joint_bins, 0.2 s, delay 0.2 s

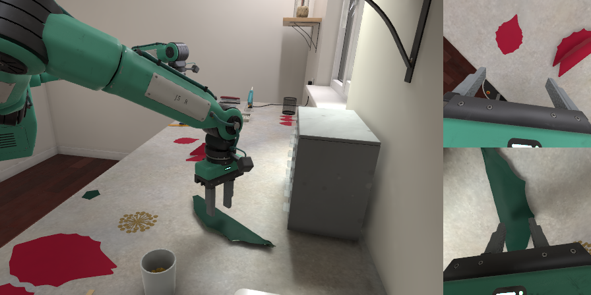R joints -16 115 -9 99 112 -61 86, 471 -605 55, 1 0 -100, -99 -16 -1, 42. L joints 96 8 -84 73 94 -98 66, 640 -40 167, 0 0 -100, 0 -100 0, 110. Torso joints 620. Camera 141 -1092 422, 53 77 -35, 83 -56 3

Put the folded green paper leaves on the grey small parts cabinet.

118 127 131 126 127 134 128 209 128 128 128 128 128 128 128 255 128
